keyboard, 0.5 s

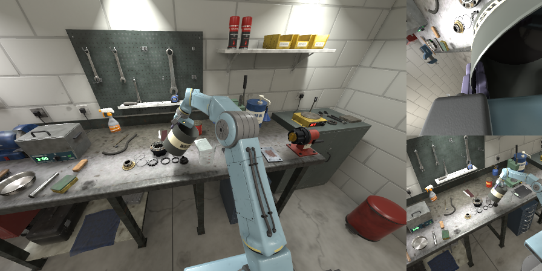R -158 363 628, -57 82 2, 82 57 0, 3. Base. Camera 651, 0 55 83, 100 0 0

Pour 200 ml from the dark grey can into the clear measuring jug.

> d24 r5 w48 i2 e15 j10 x3
